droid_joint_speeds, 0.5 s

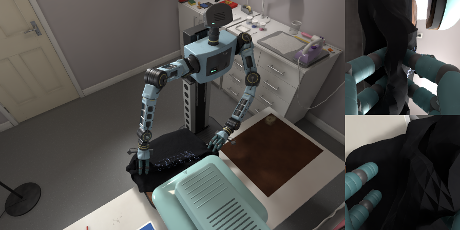R joints -36 126 -44 86 27 6 -73, 336 -714 855, 30 -37 -88, -88 25 -40, 52, tips 18 -34 131, 19 35 131, -19 37 131, -19 -34 131. L joints 62 -15 -119 46 -113 -23 13, 448 -303 836, 22 -96 -19, 5 -19 98, 0, tips 18 0 128, 19 -16 129, -19 -18 130, -19 0 128. Torso joints 695. Camera 995 -824 1991, -59 31 -74, 53 85 -7

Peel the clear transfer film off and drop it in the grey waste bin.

[-0.77, 0.51, 0.02, -0.33, -0.09, 0.48, 0.40, 0.53, 0.000, 0.000, 0.000, 0.000, 0.000, 0.000, 0.000, -0.006, -0.001, 0.000, 0.000, 0.000, 0.00, -0.01, -0.01, -0.01, 0.00, 0.00, 0.01, 1.00, 0.000, 0.000, 0.000, 0.000, 0.000, 0.000, 0.000, 0.000, 0.000, 0.000, 0.000, 0.000, 0.002]
